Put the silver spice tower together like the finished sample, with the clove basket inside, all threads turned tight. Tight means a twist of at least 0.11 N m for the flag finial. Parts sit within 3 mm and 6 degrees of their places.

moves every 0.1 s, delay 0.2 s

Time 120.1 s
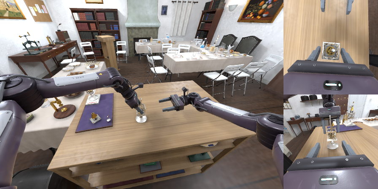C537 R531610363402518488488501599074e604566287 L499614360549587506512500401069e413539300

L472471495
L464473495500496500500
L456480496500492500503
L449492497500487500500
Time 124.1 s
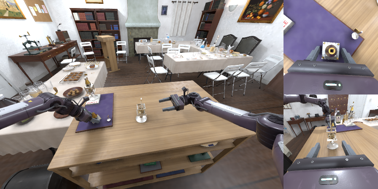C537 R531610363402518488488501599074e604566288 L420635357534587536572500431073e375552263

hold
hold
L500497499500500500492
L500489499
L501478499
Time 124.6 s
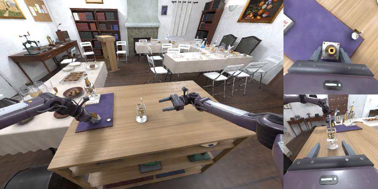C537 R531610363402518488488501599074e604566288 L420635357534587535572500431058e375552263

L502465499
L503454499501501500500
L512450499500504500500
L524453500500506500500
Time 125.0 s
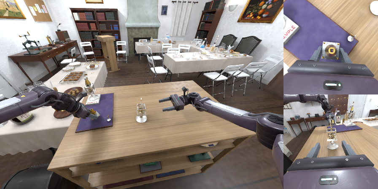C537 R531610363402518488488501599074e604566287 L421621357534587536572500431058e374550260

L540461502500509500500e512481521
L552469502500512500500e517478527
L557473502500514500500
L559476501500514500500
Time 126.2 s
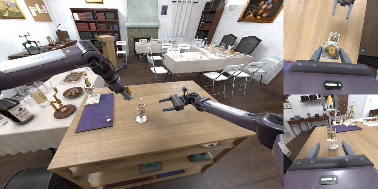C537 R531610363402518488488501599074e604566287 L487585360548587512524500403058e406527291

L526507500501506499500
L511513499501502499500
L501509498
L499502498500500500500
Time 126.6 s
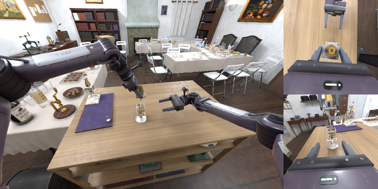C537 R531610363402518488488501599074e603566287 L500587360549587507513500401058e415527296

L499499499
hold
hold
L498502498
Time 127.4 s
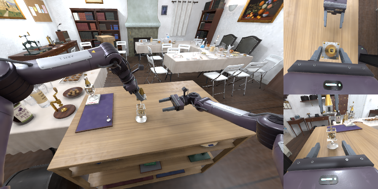C537 R531610363402518488488501599074e604566287 L500590361549587507514500401058e415528297

L499524498
L499527499
L498526499
L498521499
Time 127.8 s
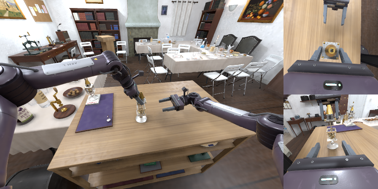C537 R531610363402518488488501599074e604566287 L500600360549587507514500401058e414533299

L499515498
L499511498
L499508499
L499504499
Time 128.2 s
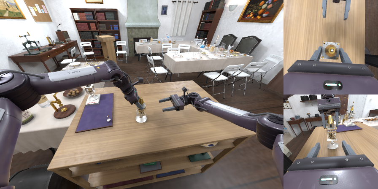C537 R531610363402518488488501599074e604566287 L500608360549587507514500401058e414537299

hold
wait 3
L498499498
hold
hold
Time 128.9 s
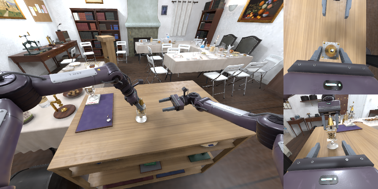C537 R531610363402518488488501599074e604566287 L500609360549587507514500401058e413537300

L498500499500500500517
hold
hold
hold
hold
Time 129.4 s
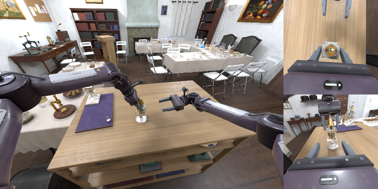C537 R531610363402518488488501599074e604566287 L499609360549587507514500401075e413538300

hold
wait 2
L494492497
L486483496
L477474496500499500500
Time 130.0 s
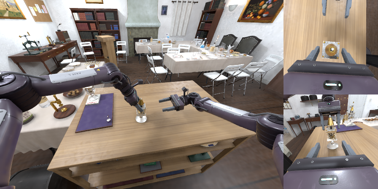C537 R531610363402518488488501599074e604566287 L499608360549587507514500401075e413537299

L472470495500496501496
L466476496499485503500
L463486497498473506491e483491485
L466500497495463509500e491493491
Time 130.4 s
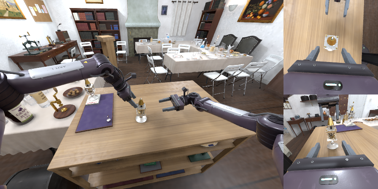C537 R531610363402518488488501599074e604566287 L487597359546588512524500403075e404533293

L471510497494458509488e501497499
L473514498493456509500e508499505
L473515497491456508495e513497508
L474514495490456506500e517488506
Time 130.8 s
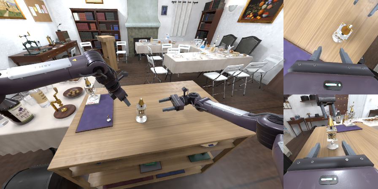C537 R531610363402518488488501599074e604566288 L473600359522594525576500434061e402530291

L474514494490457504495e520483504
L474513493489457502500e519487505
L474513493489456500495e515494506
L475514493489456499500e510500506
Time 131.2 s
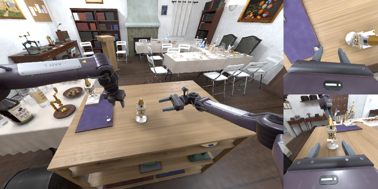C537 R531610363402518488488501599074e604566287 L462606356502599517600499495051e409525292

L475515493490458497497e505504505
L473521493492466497500e495511503
L472526493495476497500e488516501
L476523494497487498500e488515500
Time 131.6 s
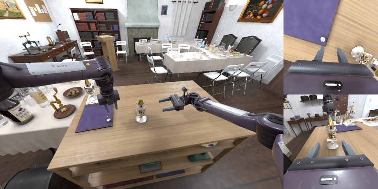C537 R531610363402518488488501599074e604566287 L450614354499600502585500553043e409526293

L484516496
L493508498
L498502498
hold
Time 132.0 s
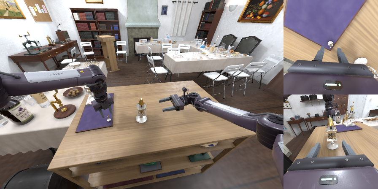C537 R531610363402518488488501599074e604566287 L443622353501600499578500563043e405531292

hold
R491501498 L500508499
R481503497 L500518499500499500500
R470506497500499500500 L499526499
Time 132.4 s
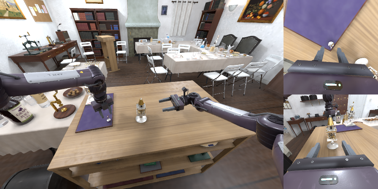C537 R530610363402518488488501599074e603566288 L443623353500600499578500562043e404532292

R462507497 L499528499
R456508496 L499524499
R456507494 L500516498
R461506493501500500500 L500507498501500500500
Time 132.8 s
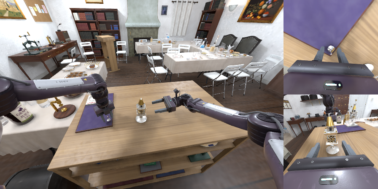C537 R514614362402518487487501599074e598567291 L443634352500600499577500563043e405537294

R467505494
R475504495
R484502496
R492501498
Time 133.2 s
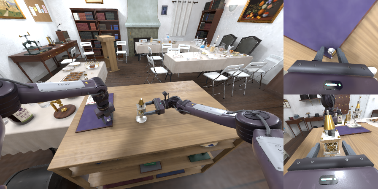C537 R500616360402518487487500599074e593569295 L443636352500600500578500563043e404538295

hold
hold
hold
hold
hold
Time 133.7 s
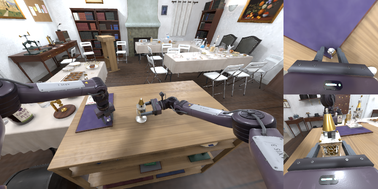C537 R497617360402518487487500599074e592569295 L443636353500600500578500563043e404538295

L501499499
hold
hold
hold
R501499498500500500472 L500499499500500500476
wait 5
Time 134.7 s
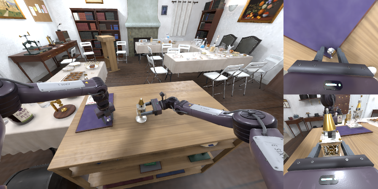C537 R498617360402518487487500599053e592569295 L443636353500600500577500563030e405538295

hold
hold
R500499499500500500492 L500494499500500500493
L500485499
L504473499500496500504
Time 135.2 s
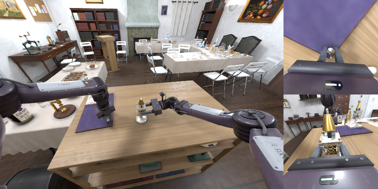C537 R498617360402518487487500599052e592569295 L443635353500600499577500563024e404538294

L509460500500489500500e508483499
R500499498 L517458501500478500500e514483502
L526464502500466500500e522483506
L532470503499458501500e529482508
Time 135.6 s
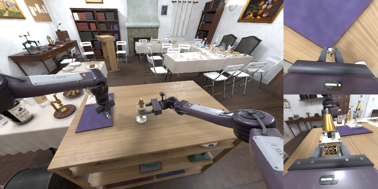C537 R498617360402518487487500599052e592569295 L447621353501600500565499576024e406531293

L534472504499455500500e532482508
L534474504500454500500e532483506
L533474503500455500500e533484504
L533473503500455500500e534485503
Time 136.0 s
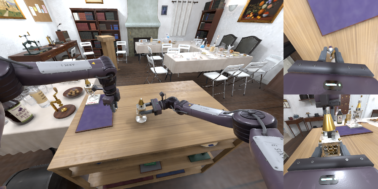C537 R497617360402518487487500599052e592569295 L462608355500600500504500600024e418523295

L533473503500455500500e536486502
L533474503500455500500e538487501
L533474503500454500500e539490500
L533473503500454499500e541490498
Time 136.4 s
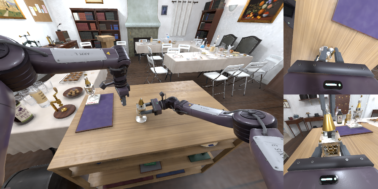C537 R497617360402518487487500599052e592569295 L476597357500600500440500580024e432516295

L532474503500455499500e544492497
L531475503500457500500e545496496
L529478503500460500500e545501496
L524487502500468500500e537507499
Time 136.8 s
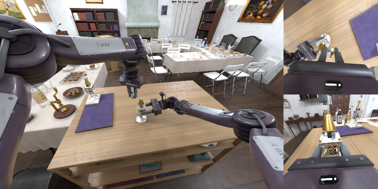C537 R497617360402518487487500599052e592569295 L491586359500600500403500524024e450511293

L517499501500479500500
L509505500500489499500
hold
hold
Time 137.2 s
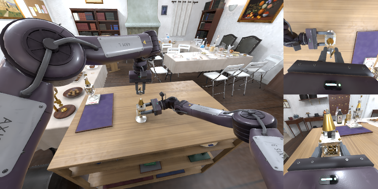C537 R497617360402518487487500599052e591569295 L499583361500600500401500489024e459514293

L498500497500500500500
hold
L499500498
hold
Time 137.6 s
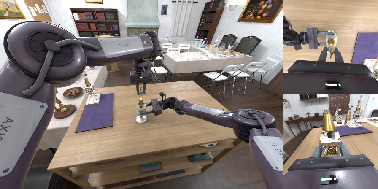C537 R497617360402518487487500599052e592569295 L499584360500600500401500489024e460514293

R498499499
hold
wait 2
L497499497
L496499496
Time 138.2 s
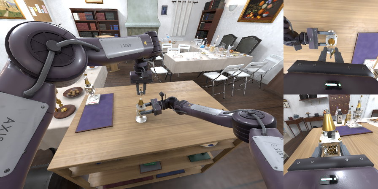C537 R497617360402518487487500599052e591569295 L499584361500600500401500489024e460514293

hold
hold
hold
hold
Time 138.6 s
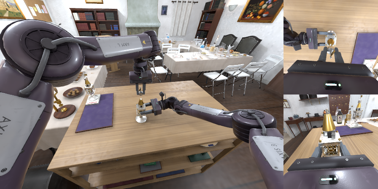C537 R497617360402518487487500599052e591569295 L499583360500600500401500489024e459514293

hold
L498500497
L497501497
hold
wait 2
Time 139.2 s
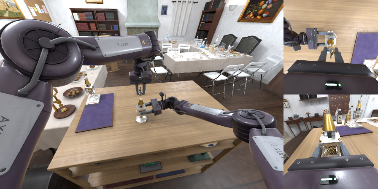C537 R497617360402518487487500599052e591569295 L498584360500600500401500489024e458514293

L498503498500495500500
L498507498500489500500
L499508499500487500500
L499508499500487500500
L499509498500487500500
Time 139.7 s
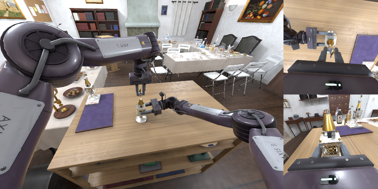C537 R497617360402518487487500599052e591569295 L498586360500600500402500478024e457516295

L499509498500489500500
L499508498500494500500
L498507498
L498507498
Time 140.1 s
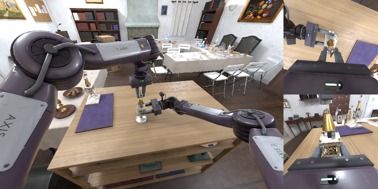C537 R497617360402518487487500599052e591569295 L499590360500600500408500462024e456518297

L498507498
hold
hold
L498501498500523500500
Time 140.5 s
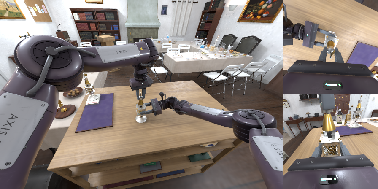C537 R497617360402518487487500599052e591569295 L499592360500600500408500461024e455519297

L498501498501547500500e503492494
L498501498501555500500
L498501498500556500500
L498501498500556500500
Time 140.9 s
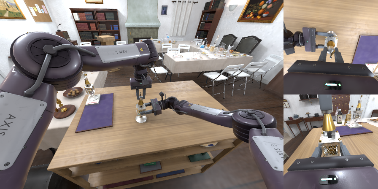C537 R497617360402518487487500599052e591569295 L499592360500600501400500505024e455515295

L498501498500556500500e504498498
L498501498500556500500e504502501
L498501498500555500500e504504502
L498501498500555500500e504504502
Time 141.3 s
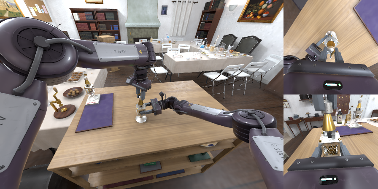C537 R497617360402518487487500599052e591569295 L499592360501600500437500578024e455513294

L498501498500556500500e504504502
L498501498500556500500e504503501
L498501498500556500500e504504501
L498501498500556500500e504504502
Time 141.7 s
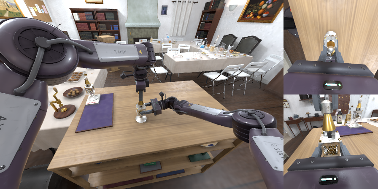C537 R497617360402518487487500599052e591569295 L499592360501600500516500599024e456513293

L498502498500555500500e504504502
L498502498500556500500e504503501
L498502497500556500500e504503501
L498502498500556500500e503503501
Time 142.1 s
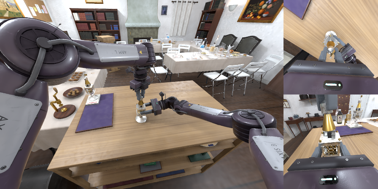C537 R497617360402518487487500599052e591569295 L499592360500600499584500554024e456513293

L498502498500556500500e504504502
L498502498500556500500e504504502
L498502498500555500500e503504502
L498502498500556500500e503503501
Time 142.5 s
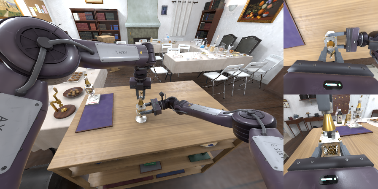C537 R497617360402518487487500599052e591569296 L499592360500600500596500473024e456513293

L498502498500556500500e503504502
L498502498500555500500e503504502
L498502498500555500500e502504502
L498502498500556500500e502503502
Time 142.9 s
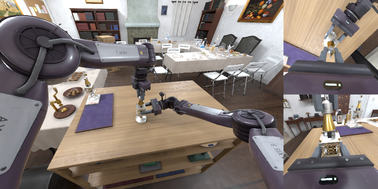C537 R497617360402518487487500599052e591569296 L499592360499600500544500410024e456513293

L498502498500556500500e503503501
L498502498500556500500
L498502498500552500500
L497502498500532500500
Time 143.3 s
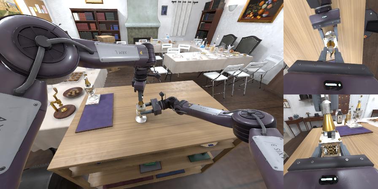C537 R497616360402518487487500599052e591569295 L499592360500600501463500407024e456511292

L497501498500511500500
hold
L498502498
L498502498499500501523
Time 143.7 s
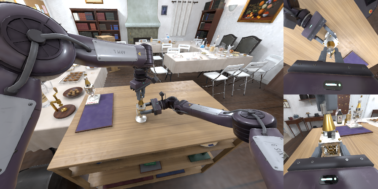C537 R497616360402518487487500599052e591569295 L499592360500600501430501429024e456509290

hold
L498502498500500500500
L498501498
hold
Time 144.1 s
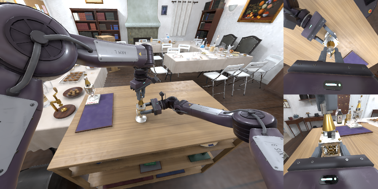C537 R497616360402518487487500599052e591569295 L498593360499600500430500429035e457510291

hold
L499499499500496500500
L499499499500475500500
L499500498500453500500
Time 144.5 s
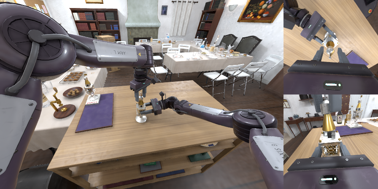C537 R497616360402518487487500599052e591569295 L499593360500600500430500428047e457510290

L498500499500443500500
L498499498500441500500e501518514
L499499498500441500500
L499500498499441500500e504509505
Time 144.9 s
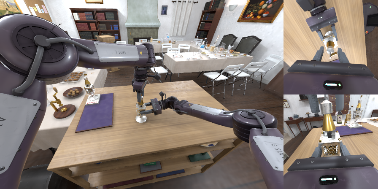C537 R497616360402518487487500599052e591569295 L498593360500600500493500400047e456515295

L498500498499441500500e505504501
L498499498500441500500e504503501
L499500498500441500500e503504502
L499500498500441500500e504503502
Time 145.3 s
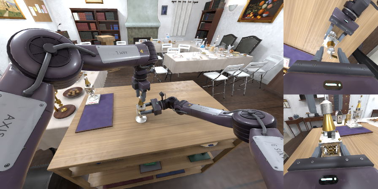C537 R497617360402518487487500599052e591569295 L498593360500600499574500433047e455517296

L499500498500441500500e504503502
L498500498500441500500e503503502
L498500498500441500500e504503502
L499499498500441500500e504503501
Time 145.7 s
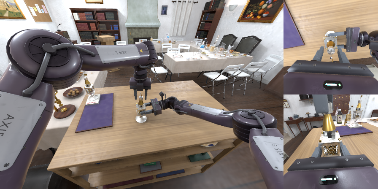C537 R497617360402518487487500599052e591569295 L499593360500600499599500515047e455517296

L499499498500441500500e504503501
L499500498500441500500e504504503
L498500498499440500500e504503502
L498500498499441500500e504503501
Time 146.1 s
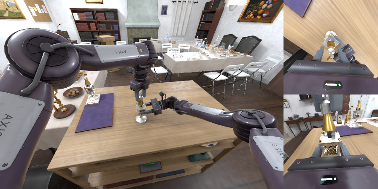C537 R497616360402518487487500599052e591568295 L499593360500600500549500587047e454517296

L499499498500441500500e504503501
L499500498500441500500e504504502
L498500498500441500500e504503502
L498500498500441500500e504502501
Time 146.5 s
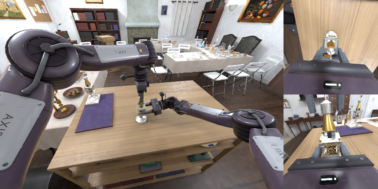C537 R497616360402518487487500599052e591569295 L499593360500600500462500593047e454517296

L498499498500441500500e505502501
L499499498500441500500e505505502
L499500499500441500500
L499500498500445500472e504508504
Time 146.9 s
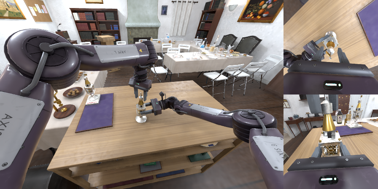C537 R497617360402518487487500599052e591569295 L499593360500600501404500528047e455517296

L498500498500466500500
L498499498500488499500
hold
hold
